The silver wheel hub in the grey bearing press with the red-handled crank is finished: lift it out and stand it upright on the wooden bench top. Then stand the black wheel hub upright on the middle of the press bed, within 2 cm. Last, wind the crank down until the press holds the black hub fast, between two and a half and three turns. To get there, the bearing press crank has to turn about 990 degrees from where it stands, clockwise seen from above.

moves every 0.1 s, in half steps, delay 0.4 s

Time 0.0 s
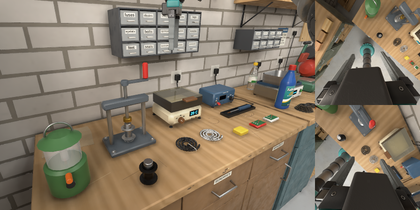C523 R515516420500600500524500597080e580457402 L486487329500600500523500597080e518442272

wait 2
Re501514509
Re502522513
R499506498e505524514
R497520492502500506500e514522513
R493538486504500512500
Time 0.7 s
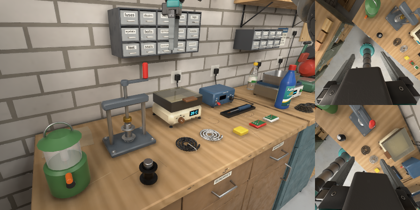C523 R515516420500600500524500597080e580457402 L486487329500600500523500597080e518442272

R490560478505500518500
R484578470505500525500
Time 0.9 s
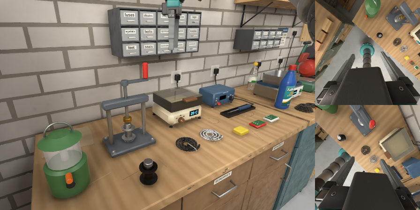C523 R515516420499600500524500597080e581460404 L486487329500600500523500597080e518442272

R482592464505500528500
R480598460506500530500
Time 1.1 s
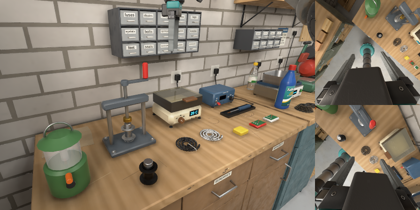C523 R514518420498600501524500597080e582462405 L486487329500600500523500597080e518442272

R479598459507500532500
R479598459507500532500
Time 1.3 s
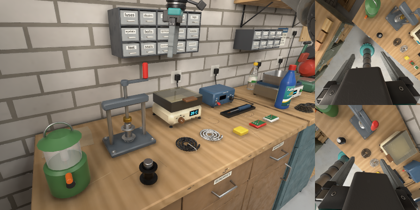C523 R513524417492600503524499597080e585465407 L486487329500600500523500597080e518442272

R479596459507500532500e534648503
R476592461508500533500e532644490
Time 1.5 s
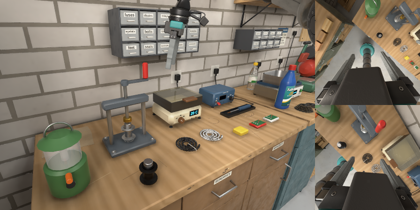C523 R511534414481598505524500597080e590473409 L486487329500600500523500597080e518442272

R472574470509506530500e517596486
R469556476510514525500e499578484
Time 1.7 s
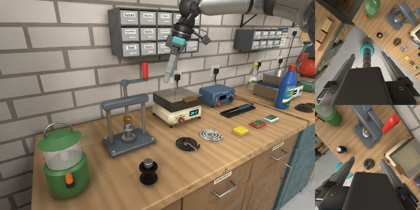C523 R509544409470595508524500597080e594482411 L486487329500600500523500597080e518442272

R466538482507524514500
R465528488505532507500
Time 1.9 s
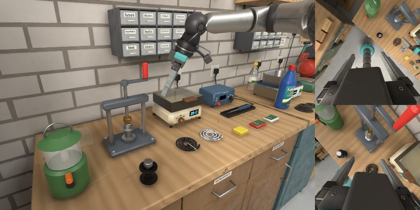C523 R507555405459591510524500597080e598497412 L486487329500600500523500597080e518443272

R464518493503536505500
R465512495503536505500
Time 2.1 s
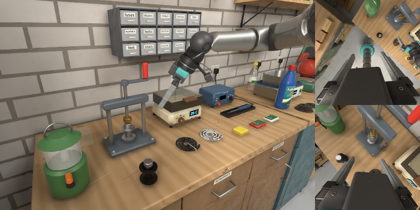C523 R504563401449585513526500597080e600508411 L486487329500600500523500597080e518442272

R465508495504538502500
R466508497504538502500
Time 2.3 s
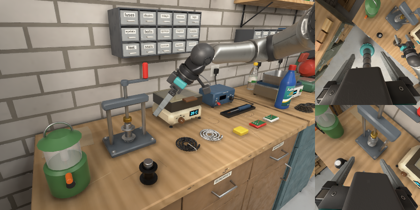C523 R501567399446582520534500594080e598518408 L486487329500600500523500597080e518442272

R467508501504536502500
R471510503502536503500
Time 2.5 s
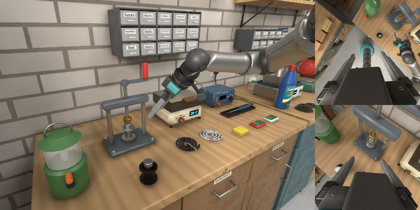C523 R497570399447580528546500589080e592529404 L486487329500600500523500597080e518442272

R475510505502538503500
R474518511504534502500
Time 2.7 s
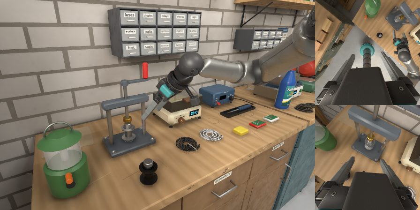C523 R493570398451580536558499581080e585536400 L486487329500600500523500597080e518442272

R460532520504524502500
R453548530502514503500
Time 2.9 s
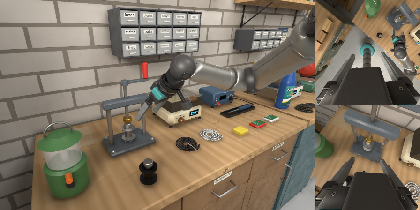C523 R489572398457578545571499570080e574543394 L486487329500600500523500597080e518442272

R454558539501508502500
R462558541
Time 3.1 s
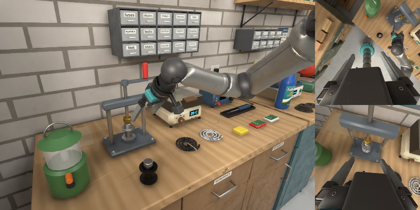C523 R487573399461578549578500562080e571544391 L486487329500600500523500597080e518442272

R474544533
R486528522
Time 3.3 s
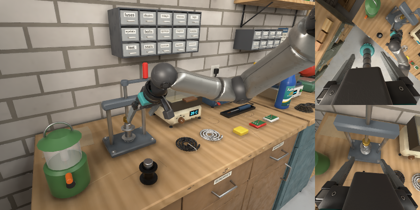C523 R483576400466577554584499554080e566546388 L486487329500600500523500597080e518442272

R494514512
hold
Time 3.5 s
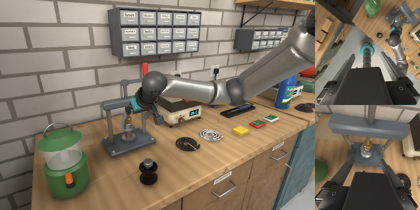C523 R477584406468577556586499551080e561547385 L486487329500600500523500597080e518442272

hold
R494502512
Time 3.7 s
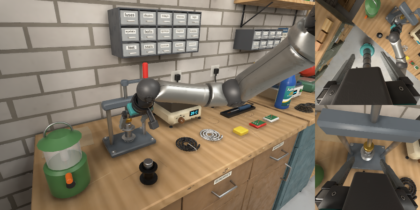C523 R475587408468577556586499551080e561547384 L486487329500600500523500597080e518442272

R487508526
R479520534
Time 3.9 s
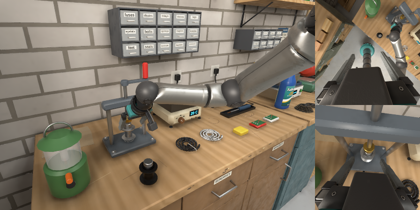C523 R474589410467577555586500551080e560547384 L486487329500600500523500597080e518442272

R477532538
R479542536
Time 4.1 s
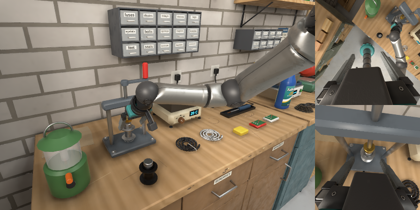C523 R474589410467577555586500551080e560547384 L486487329500600500523500597080e518442272

R481542532
R484536526
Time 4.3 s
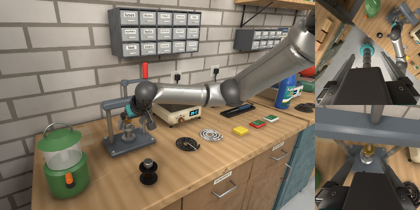C523 R472589412467577555586500551080e559546384 L486487329500600500523500597080e518442272

R488524518
R494514509
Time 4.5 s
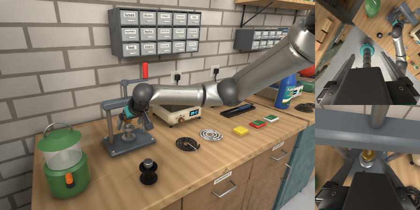C523 R470593416468577555586500551080e557546383 L486487329500600500523500597080e518442272

hold
R500500500
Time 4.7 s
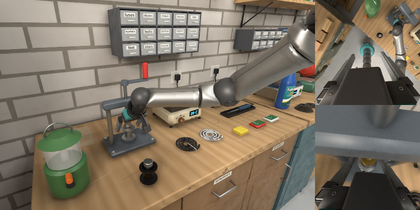C523 R468598420468577555586499551080e554545382 L486487329500600500523500597080e518442272

R500500500500500500468
hold
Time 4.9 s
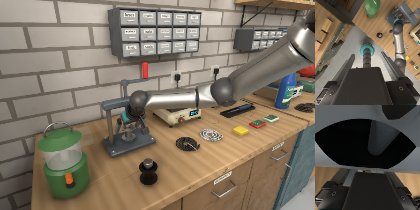C523 R466601422467577555586500551080e552545381 L486487329500600500523500597080e518442272

R500500500
hold
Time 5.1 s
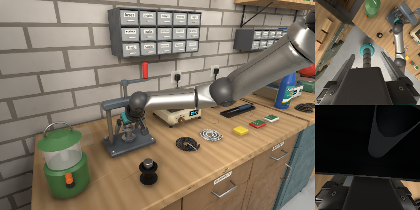C523 R466601422467577555586500551080e552545381 L486487329500600500523500597080e518442272

hold
hold
